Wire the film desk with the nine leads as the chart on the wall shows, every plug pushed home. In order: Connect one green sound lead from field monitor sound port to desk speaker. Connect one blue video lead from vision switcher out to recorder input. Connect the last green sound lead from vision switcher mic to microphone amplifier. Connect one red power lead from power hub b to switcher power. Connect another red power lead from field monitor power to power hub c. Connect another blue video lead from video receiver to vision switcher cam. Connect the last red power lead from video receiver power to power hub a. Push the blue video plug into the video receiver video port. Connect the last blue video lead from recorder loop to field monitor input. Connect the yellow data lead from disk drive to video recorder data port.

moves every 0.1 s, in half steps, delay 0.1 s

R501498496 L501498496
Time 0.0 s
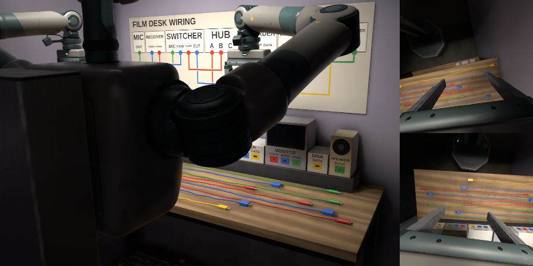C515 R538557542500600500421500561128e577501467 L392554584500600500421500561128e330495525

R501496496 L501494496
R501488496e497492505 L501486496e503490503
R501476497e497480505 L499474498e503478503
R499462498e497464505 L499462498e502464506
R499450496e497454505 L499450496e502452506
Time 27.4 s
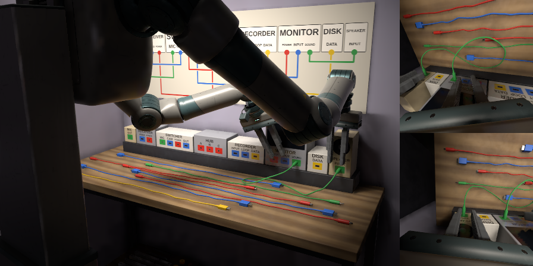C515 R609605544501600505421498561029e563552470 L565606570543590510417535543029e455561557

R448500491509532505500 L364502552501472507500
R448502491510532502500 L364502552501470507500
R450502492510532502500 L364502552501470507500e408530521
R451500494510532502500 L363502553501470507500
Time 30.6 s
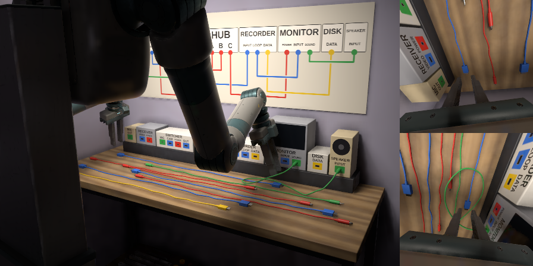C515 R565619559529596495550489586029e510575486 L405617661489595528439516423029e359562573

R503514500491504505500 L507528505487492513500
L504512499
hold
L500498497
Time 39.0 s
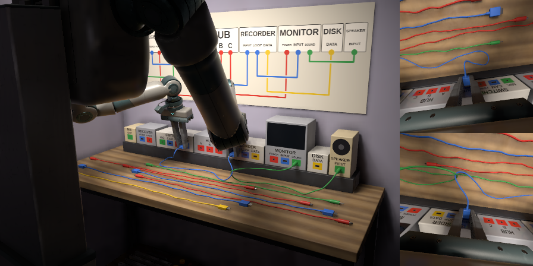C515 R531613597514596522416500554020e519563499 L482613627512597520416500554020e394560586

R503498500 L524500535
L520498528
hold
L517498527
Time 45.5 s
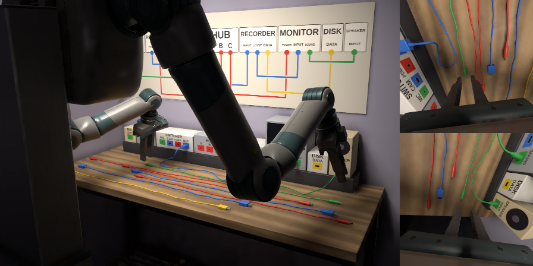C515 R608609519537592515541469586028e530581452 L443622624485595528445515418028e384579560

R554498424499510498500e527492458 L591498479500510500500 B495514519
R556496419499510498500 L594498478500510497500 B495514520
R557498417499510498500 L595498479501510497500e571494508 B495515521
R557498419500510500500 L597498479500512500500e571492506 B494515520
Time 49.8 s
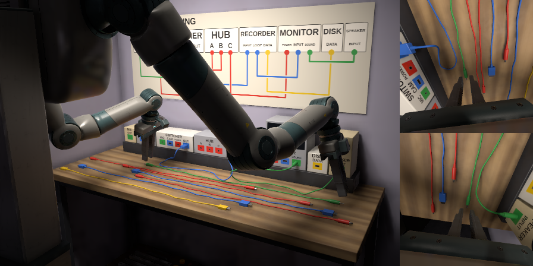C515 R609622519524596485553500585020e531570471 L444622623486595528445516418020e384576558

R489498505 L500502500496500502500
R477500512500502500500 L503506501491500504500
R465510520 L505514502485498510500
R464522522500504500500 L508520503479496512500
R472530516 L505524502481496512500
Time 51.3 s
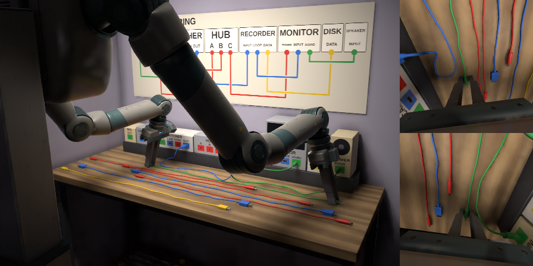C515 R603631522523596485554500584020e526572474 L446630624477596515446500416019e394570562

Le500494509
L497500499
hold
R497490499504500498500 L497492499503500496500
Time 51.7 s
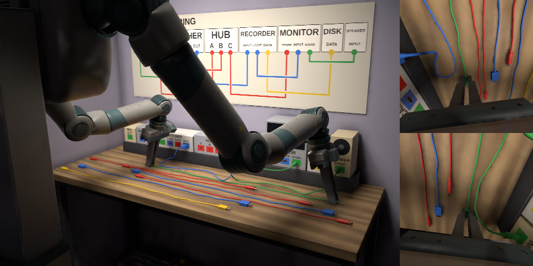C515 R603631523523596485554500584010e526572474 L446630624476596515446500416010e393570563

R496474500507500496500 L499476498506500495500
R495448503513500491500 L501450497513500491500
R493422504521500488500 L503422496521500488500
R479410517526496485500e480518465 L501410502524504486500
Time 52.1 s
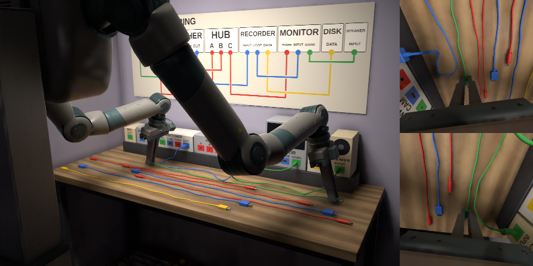C515 R603627523525596488554496584010e525573472 L447627624479596518446504416010e391571562

R461414537524490486500e477520476 L500414513523510484500
R440430563519482488500 L494432528518516487500
R424452585514476493500 L492454542513522491500
R413466595511472495500 L488468548508526494500
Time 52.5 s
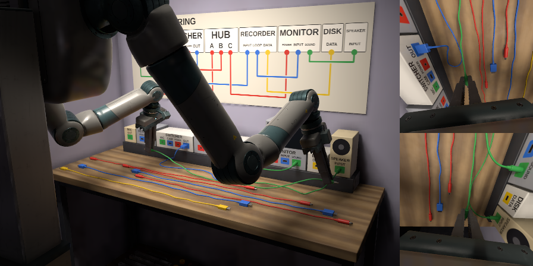C515 R598613528533594503549480585010e521577467 L447613625489594532443520420010e385574561

R406474598509472496500 L486476549506530495500
R403478597507470496500 L485476546506530495500e454484534
R399480594506470499500 L483480542504530496500
R396482592506470499500 L479482539503530496500
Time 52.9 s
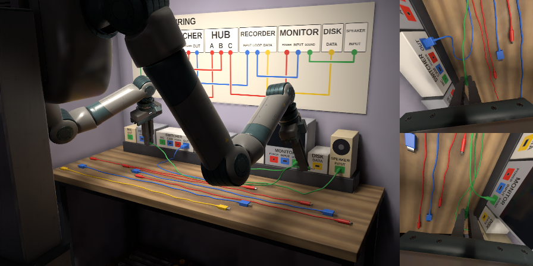C515 R583609545535593514534474590010e514580472 L446609634498593537432525432010e378572566

R392486589506468499500e468506534 L475488535499530498500
R390488584504468500500e469506531 L473490531498532501500
R385492579504468500500e467506532 L470492526497532504500
R383494576503470501500e463506534 L469494522497532504500
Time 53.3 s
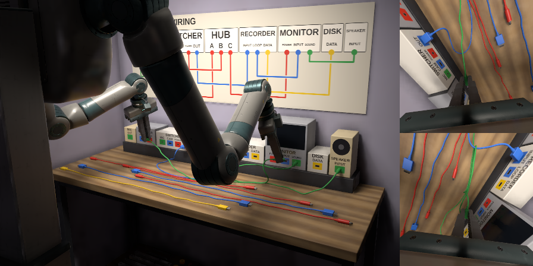C515 R565606560532592522517471594010e508581477 L442606640505593537421526445010e370570571

R383498574503470501500 L467496519496530504500
R382496572501470502500 L465498520496530506500
R382498572501468502500 L465498520496530506500
R382498572501468502500 L466500517496530506500
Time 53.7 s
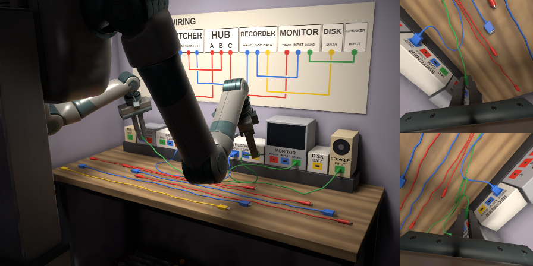C515 R546606574528592529500470596010e501582483 L437606644509594534411523460010e363567575

R382498572503468501500 L466498517497532508500
R382496572503468501500e465494542 L466498517499532507500
R383498569502468499500e468490543 L464496518499532507500
R383498569500468500500e467488546 L466498517499530507500
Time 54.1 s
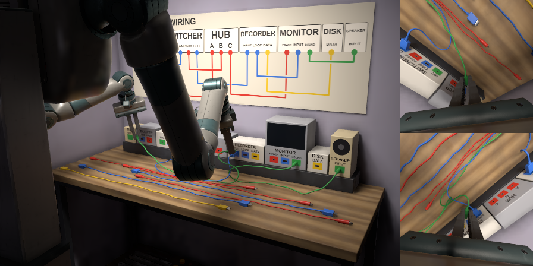C515 R526606587522592534482470594010e494582489 L431606648511595531404518477010e357564579

R383498571501470502500e464486549 L467496519499530507500
R383496571501470502500 L467498519499530507500
R383498571501468502500 L466498517499530507500
R383498569503468501500 L466498517500532509500
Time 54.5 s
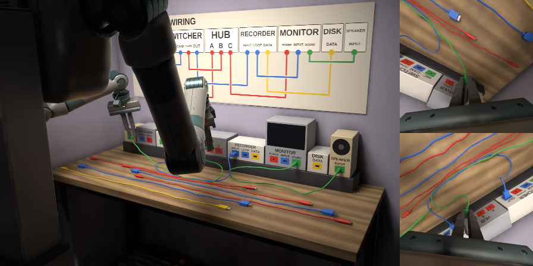C515 R506606599515592537465470589010e488580497 L425606651512595528401514495010e351560582

R381498570503468501500 L468496516500532509500
R403496557503474501500 L473496513501526506500
R441496534
L494498501501506502500
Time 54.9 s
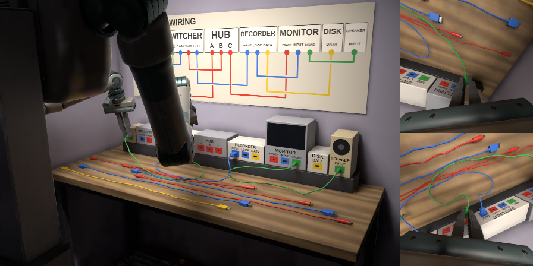C515 R486606611508592539450470581010e481577506 L420606654512596526401509513010e346557584

hold
hold
hold
hold
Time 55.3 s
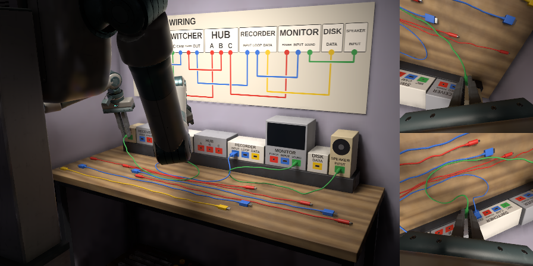C515 R483606613507591540448469579010e480576507 L419606655512596526402508516010e345556585

hold
hold
R503498496
hold
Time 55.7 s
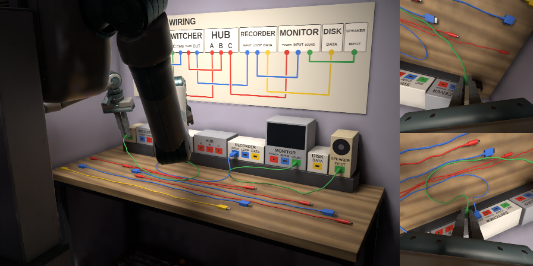C515 R483606613507591540448469580010e480576507 L419606655512596526402508516010e345556585

hold
hold
hold
Le510506497
Le526522485
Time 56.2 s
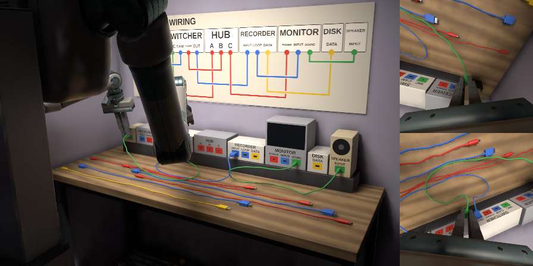C515 R484606613507591540448469580010e480576507 L419606655512596526402508516010e345556585

Le542536472
Le555542466
Le560542464
Le563540464
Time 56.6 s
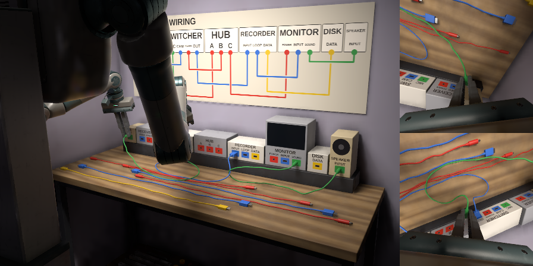C515 R484606613507591540448469580010e480576507 L419606655513596525402509516010e350561581

L501498497e567536464
Le561528470
hold
hold
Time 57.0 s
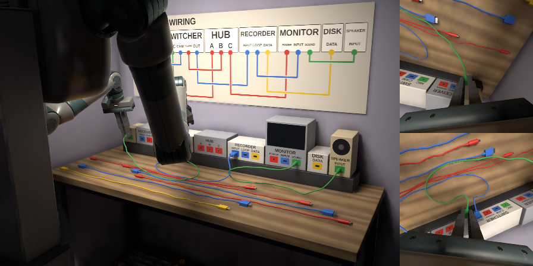C515 R484606613507591540448469580010e480576507 L419606655513596525402509516010e360568574

R501498497
hold
hold
R461498521500490500500 L489498501501510502500
R425498546500480500500 L479498506503520505500
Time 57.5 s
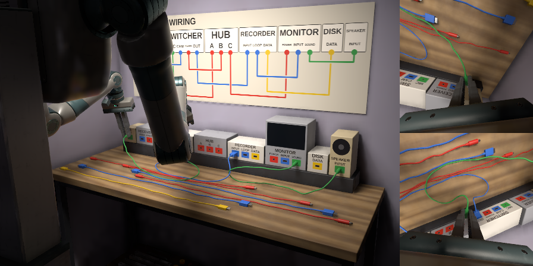C515 R484606613507591540448469580010e480576507 L419606655512596526402508515010e362569573

R393496564500472500500e469464560 L470498511502528508500
R384498568500470500500 L468498516502530508500
R383496569501468502500 L467496519502532508500
R387500569501468502500e485448568 L471498519503532505500
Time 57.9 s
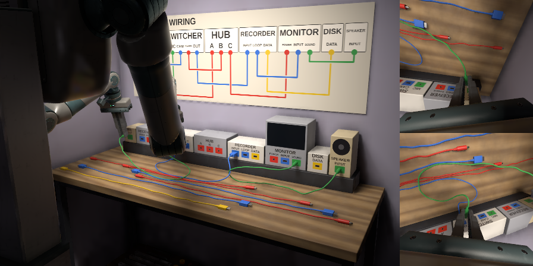C515 R469606623502592540437470572010e475571515 L415606657512596525404504529010e357567575

R411510569503468501500e499446565 L480510523503532505500
R440524563503468501500 L493524530502532504500
R474532551502474504500 L504532531502526504500
R495530536502480504500 L512530528503520501500
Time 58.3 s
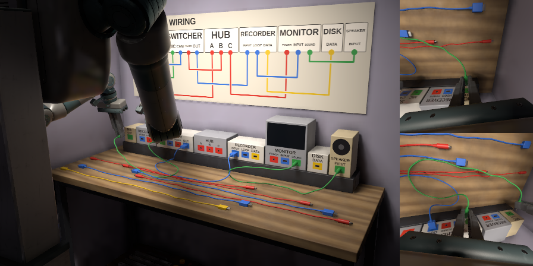C515 R453608635495592540425470559010e473563526 L411608661513596524412501547010e353564578

R507520519501488502500 L512520514
hold
L502498499
hold
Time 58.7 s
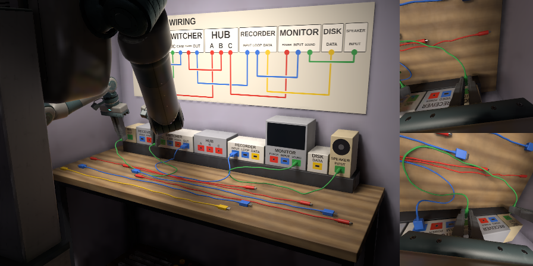C515 R452612640490591539420469552010e474559530 L412613665515596523416500554010e354562580

hold
hold
hold
hold
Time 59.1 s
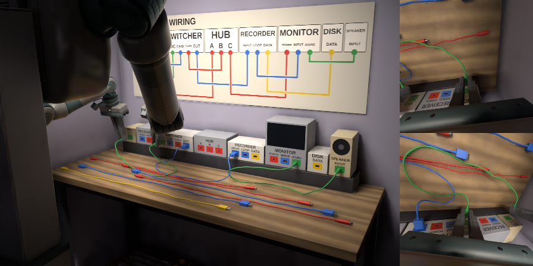C515 R452613640490591539420469552010e474559530 L412613665515596523416500554010e354563580

L503494496
hold
L503496496
hold
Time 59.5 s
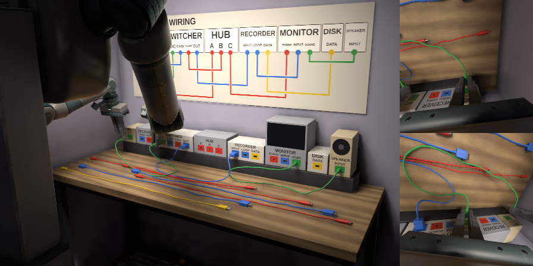C515 R452612640490591539420469552010e474559530 L412613665515596523416500554010e354562580

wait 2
R505498502 L504498504
R509500509 L508498512
R513500513499500503500 L512498516498502501500
R515498517 L513498518
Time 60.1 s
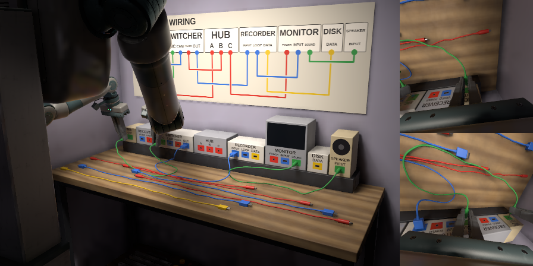C515 R453613641490591539420469552010e474559530 L413613666515596523416500554010e355562581

R515496517 L513496518501500502500
R512496516 L513496518
R515498517 L515498517
R517498521 L517498521502500499500
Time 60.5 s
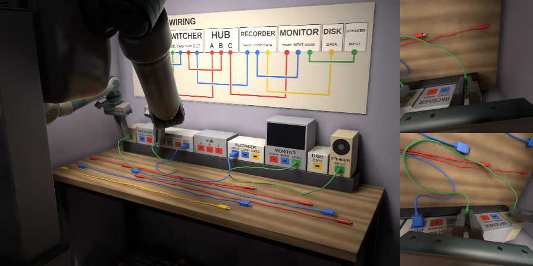C515 R454613644488592538420468552010e475555533 L415613669514596522416500554010e359560583

R518498522 L518498522
R519498524 L519498524
R517498525 L516498523
R512498516 L512498516
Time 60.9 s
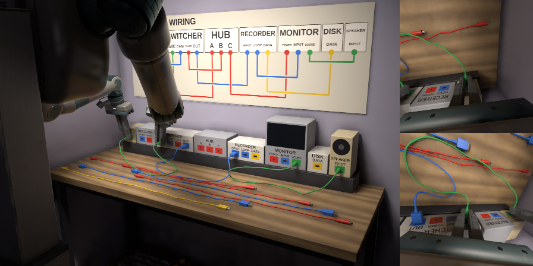C515 R456613646488592537420468552010e475551536 L416613671514597521416500554010e362557586

R509498509 L509498509
R503498501 L503498501
L502498499
hold
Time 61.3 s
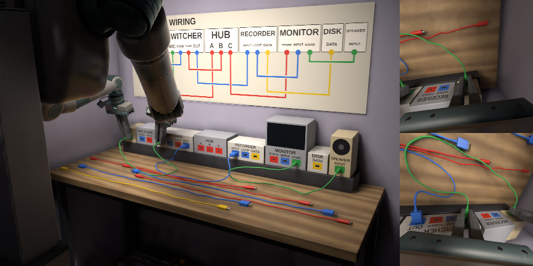C515 R456613646488592537420468552010e475552536 L416613671513597521416500554010e362557586

R504496500
hold
hold
hold
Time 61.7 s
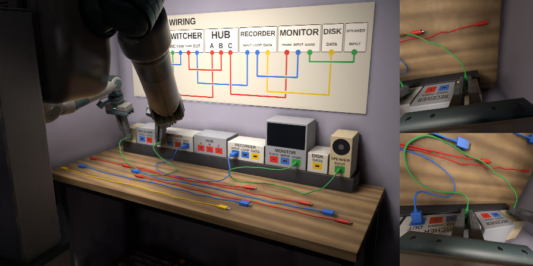C515 R456613646488592538421468552010e475553535 L416613671514597522416500554010e361558585

R505496502504500498510 L505496502502500499510
hold
hold
hold
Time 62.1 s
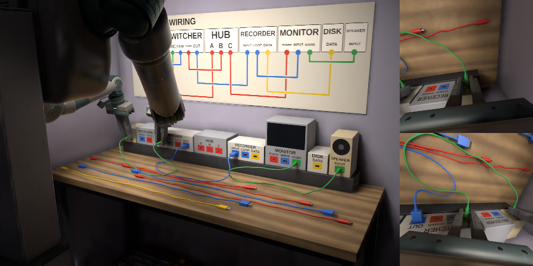C515 R456613646489591539420468551020e475553535 L417613672514596522416500554020e361558585

R500490491 L496488493
R502476486 L495474489
R514464471499506498500 L488464486499494498500
R535458449499514498500 L480458478498482496500
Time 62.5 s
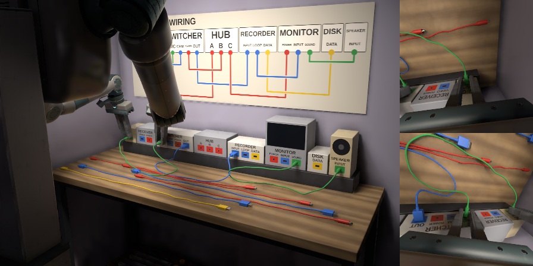C515 R456611645489591539420468551020e475554534 L416611671514596523416500554020e360558585

R558466429496524497500 L469466473497470495500
R580480414496532497500 L463480471496460493500
R590492406496536497500 L463492474497456490500
R594500402496540496500e538552432 L463500474497454490500
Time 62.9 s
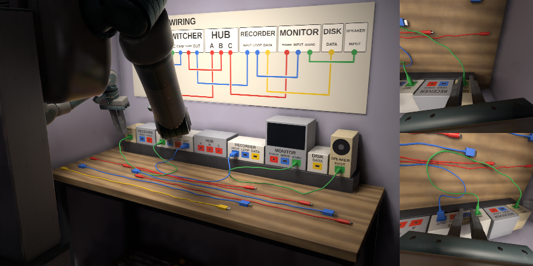C515 R466606634496592539428470562020e480562526 L411606667514596524408504538020e356561582

R596504401496542496500 L462502477498454492500
R596504401496542496500 L462504477498454492500
R598504400494542496500 L462504477498454492500
R598504400494542496500 L463504476500456491500
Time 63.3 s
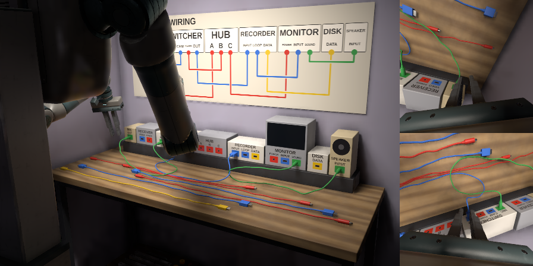C515 R482606617507593537444473578020e485571514 L404607664512596526401509512020e354566577

R596504401494542496500 L463504476500456491500
R596504401494542496500 L462504477500456491500
R596502401492540497500e528520448 L462502477502454490500
R598502400492540497500e531516449 L462504477503454492500
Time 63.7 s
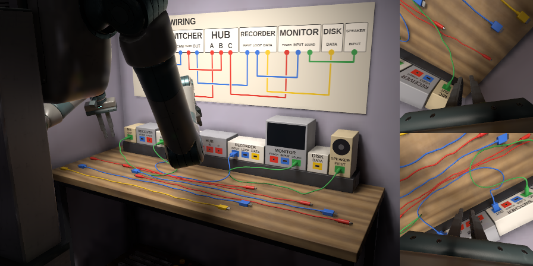C515 R498607601517593531464476590020e489577503 L398608660511595529402515486020e352571570

R598504400492542497500e529516450 L463504476503454492500
R596504401494542496500e525514452 L463504476503454492500
R596504401493542499500 L462504477504454494500
R594502402493542499500 L462502477505454493500
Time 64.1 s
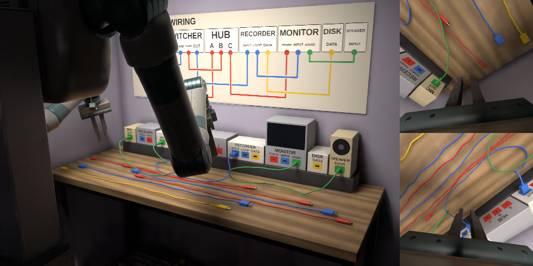C515 R514608584524594523487480597020e493581493 L391609657507594533411521460020e352575563

R596502401493542499500 L462506477505454493500
R594502402493540499500 L462508477504454496500
R592508403493540499500e530504461 L464514478504454498500
R588516407491542500500 L466522477500454500500
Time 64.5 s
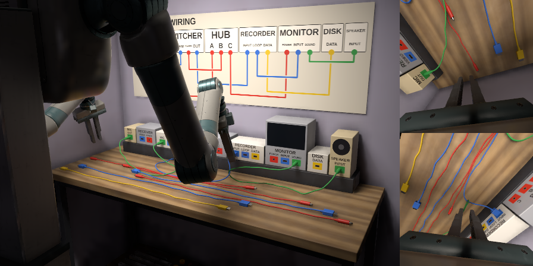C515 R530608568528595513511483598020e497583485 L385610653501593537425525438020e353579556

R573534422489540501500 L470534479497456504500
R552556443486534503500 L474546484493458508500
R528566466486526503500 L480552487489466510500
R512562483486518503500 L489546492487476511500
